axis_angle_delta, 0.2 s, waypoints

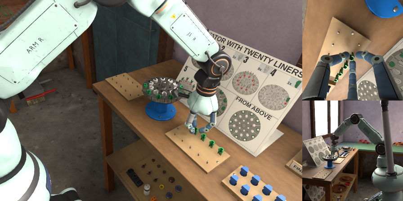R 504 -162 39, 0 0 -100, 100 5 0, 19, tips 0 -18 147, 16 9 147, -15 9 147. Base. Camera 16 -510 568, 50 62 -60, 81 -59 7

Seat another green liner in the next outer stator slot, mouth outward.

position: 0.0 0.0 0.0; rotation: -0.04 -0.14 -0.99 0.9; gripper: 0.7; thumb: 0.0 0.6 0.0; index: -0.5 -0.3 0.0; middle: 0.4 -0.3 0.0
base: 0.0 0.0 0.0
